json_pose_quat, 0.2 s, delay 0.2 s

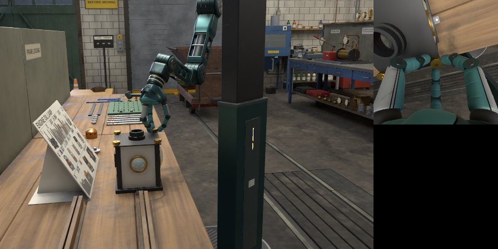R -70 487 187, 0 0 -100, 11 -99 0, 25, tips 0 -21 151, 17 10 151, -18 10 151. Base. Camera -1084 1362 517, 68 -70 -23, -72 -69 -1
{"arm": {"position": [-0.070, 0.487, 0.187], "rotation": [0.000, -0.999, -0.054, -0.002], "gripper": 0.025, "thumb": [0.000, -0.021, 0.151], "index": [0.017, 0.010, 0.151], "middle": [-0.018, 0.010, 0.151]}, "base": [0.000, 0.000, 0.000]}

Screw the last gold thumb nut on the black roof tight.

{"arm": {"position": [-0.070, 0.486, 0.186], "rotation": [-0.003, -0.999, -0.043, 0.002], "gripper": 0.027, "thumb": [0.000, -0.020, 0.152], "index": [0.021, 0.012, 0.153], "middle": [-0.017, 0.009, 0.151]}}
